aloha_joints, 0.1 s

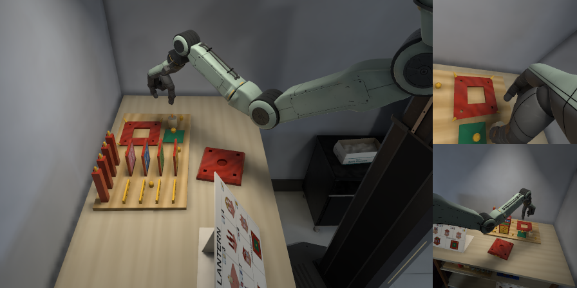R joints 55 45 70 2 -82 -2, 535 -596 214, -3 5 -100, 61 -79 -6, 38, tips 19 17 149, 20 95 150, 8 52 90, -14 48 79. Torso joints 661. Base. Camera 648 402 846, -24 -71 -66, -96 29 3
[0.953, 0.794, 1.221, 0.031, -1.428, -0.037, 0.33, 0.019, 0.017, 0.149, 0.020, 0.095, 0.150, 0.008, 0.052, 0.090, -0.014, 0.048, 0.079, 0.661, 0.000, 0.000, 0.000]

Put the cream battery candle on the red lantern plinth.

[1.008, 0.783, 1.151, 0.030, -1.309, -0.047, 0.33, 0.020, 0.017, 0.149, 0.020, 0.095, 0.150, 0.008, 0.052, 0.089, -0.014, 0.048, 0.079, 0.661, 0.000, 0.000, 0.000]
